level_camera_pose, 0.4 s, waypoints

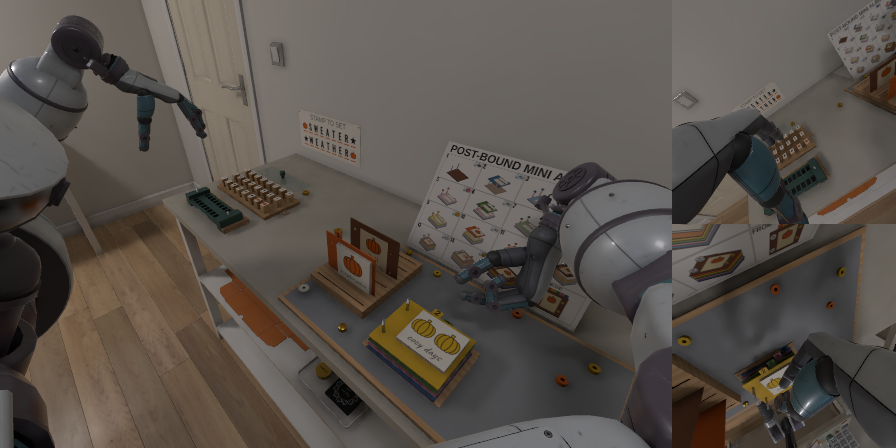R 232 443 446, -95 29 5, 22 81 -54, 3, tips 21 42 153, 24 74 155, 9 55 89. L -423 270 823, 0 100 0, -76 0 -65, 119, tips 21 14 152, 30 -130 154, 6 -130 154. Base. Camera 1353, -2 55 83, 100 3 0
R558611362405529505522581446003t500500500i500500500m500500500 L394567456500600500424500435119t500500500i500500500m500500500 B500500500

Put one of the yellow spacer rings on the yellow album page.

R558611362405529505522581446080t501446499i498555498m500498503
